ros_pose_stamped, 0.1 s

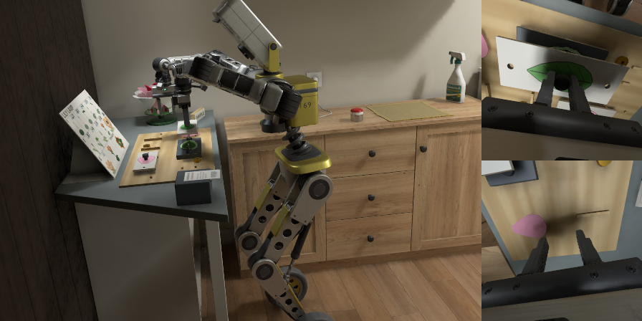R 405 -384 131, 0 0 -100, 100 -4 0, 46. L 345 -177 130, 0 1 -100, 13 99 1, 23. Base. Camera 534 1754 645, -19 -92 -34, -97 23 -7
right_pose: {position: {x: 0.4050, y: -0.3842, z: 0.1313}, orientation: {x: 0.722, y: 0.692, z: 0.000, w: 0.002}}
right_gripper: {position: 0.0461}
left_pose: {position: {x: 0.3451, y: -0.1768, z: 0.1301}, orientation: {x: -0.063, y: -0.998, z: -0.004, w: 0.000}}
left_gripper: {position: 0.0229}
base: {forward: 0.0000, left: 0.0000, turn_left: 0.000}

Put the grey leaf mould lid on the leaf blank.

right_pose: {position: {x: 0.4050, y: -0.3838, z: 0.1311}, orientation: {x: 0.722, y: 0.692, z: 0.000, w: 0.001}}
left_pose: {position: {x: 0.3461, y: -0.1790, z: 0.1242}, orientation: {x: -0.072, y: -0.997, z: 0.001, w: 0.000}}
left_gripper: {position: 0.0015}
